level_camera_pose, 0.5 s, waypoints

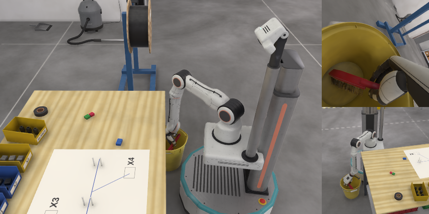R 92 1597 1640, 33 94 -1, -44 17 88, 20, tips 20 43 177, 34 84 179, 9 85 178, -14 61 79, -31 59 72. Camera 1774, 0 60 80, 100 0 0
R523899660533594499456517588020t500500500i500500500m500500500r500500500l500500500

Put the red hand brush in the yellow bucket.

R523894660533594499456517588049t501485499i499518499m500517499r500498508l501498506
